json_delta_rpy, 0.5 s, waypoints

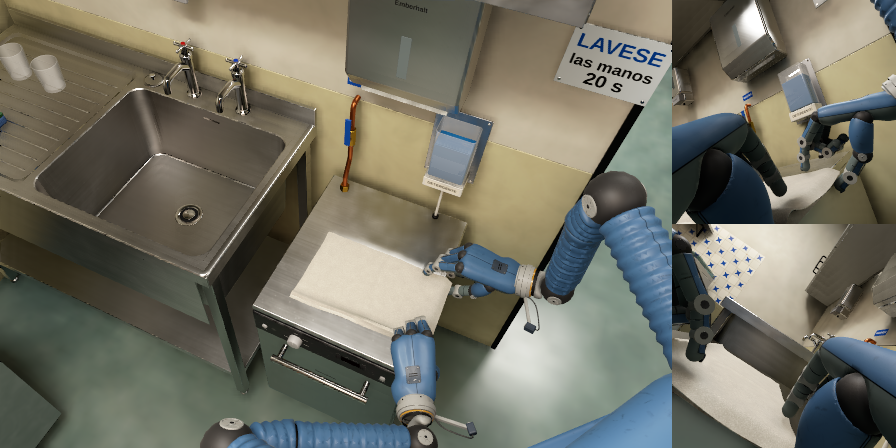R 673 -159 3, 45 44 -78, 55 55 63, 38, tips 26 30 198, 27 119 200, 11 70 120, -18 64 106. L 526 -31 9, 59 -41 -70, -74 8 -67, 31, tips 26 -35 198, 27 -115 200, 11 -70 120, -18 -64 106. Camera 29 428 1335, 56 -23 -80, -35 -94 2

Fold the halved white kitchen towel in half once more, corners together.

{"right": {"position": {"x": -3.9, "y": -3.6, "z": 4.2}, "rotation": {"roll": 0.0, "pitch": 0.0, "yaw": -0.2}, "grip": 0.17, "thumb": {"thumb_x": 0.5, "thumb_y": 10.3, "thumb_z": -0.8}, "index": {"index_x": 0.7, "index_y": -7.4, "index_z": -0.8}, "middle": {"middle_x": -0.1, "middle_y": -0.2, "middle_z": -1.9}, "ring": {"ring_x": 0.0, "ring_y": 0.0, "ring_z": -1.1}}, "left": {"position": {"x": -2.1, "y": 3.0, "z": 1.7}, "rotation": {"roll": 0.5, "pitch": -0.1, "yaw": 0.0}, "grip": 0.11, "thumb": {"thumb_x": 0.2, "thumb_y": -8.2, "thumb_z": -0.8}, "index": {"index_x": 1.2, "index_y": 9.1, "index_z": -0.8}, "middle": {"middle_x": 0.0, "middle_y": 0.6, "middle_z": -1.5}, "ring": {"ring_x": 0.0, "ring_y": 0.0, "ring_z": -1.4}}}
